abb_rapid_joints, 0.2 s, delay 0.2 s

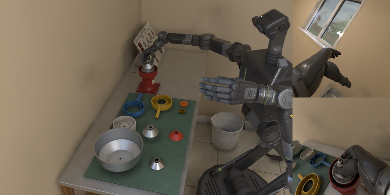R joints 60 74 -56 46 138 -65 -16, 501 -572 196, 16 72 -67, 98 -21 1, 17, tips 23 24 124, 16 67 125, 6 45 65, -10 42 58, -22 41 52. L joints 51 64 12 126 64 -65 95, 413 312 601, 66 -75 -10, -72 -59 -36, 96, tips 15 12 123, 21 -106 124, 4 -106 125, -13 -107 122, -28 -104 102. Torso joints 300. Base. Camera 718 999 1064, -10 -80 -59, -99 15 -3
T_ROB_R: MoveAbsJ [60.4,74.3,-56.0,46.5,137.5,-64.7,-16.1], vmax, fine, tool0;
T_ROB_R: g_MoveTo 17.1;
T_ROB_R: Set_thumb [22.8,23.8,124.2];
T_ROB_R: Set_index [16.4,67.1,125.3];
T_ROB_R: Set_middle [6.3,44.8,65.2];
T_ROB_R: Set_ring [-9.8,42.1,58.1];
T_ROB_R: Set_little [-21.5,41.4,52.4];
T_ROB_L: MoveAbsJ [51.4,63.5,11.8,125.9,64.3,-64.7,94.6], vmax, fine, tool0;
T_ROB_L: g_MoveTo 96.0;
T_ROB_L: Set_thumb [15.0,12.0,123.1];
T_ROB_L: Set_index [21.1,-105.6,124.2];
T_ROB_L: Set_middle [4.0,-106.2,125.3];
T_ROB_L: Set_ring [-12.6,-106.9,121.5];
T_ROB_L: Set_little [-28.2,-104.4,102.2];
Set_torso [299.6];
Set_base [0.0,0.0,0.0];

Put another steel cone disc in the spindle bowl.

T_ROB_R: MoveAbsJ [60.4,74.2,-55.8,46.2,137.2,-64.8,-16.1], vmax, fine, tool0;
T_ROB_R: g_MoveTo 2.4;
T_ROB_R: Set_thumb [15.8,31.6,123.3];
T_ROB_R: Set_index [15.7,59.9,123.5];
T_ROB_R: Set_middle [6.3,44.7,64.1];
T_ROB_R: Set_ring [-9.8,42.2,58.1];
T_ROB_R: Set_little [-21.2,40.9,52.8];
T_ROB_L: MoveAbsJ [51.6,63.6,11.5,125.9,64.3,-64.7,94.7], vmax, fine, tool0;
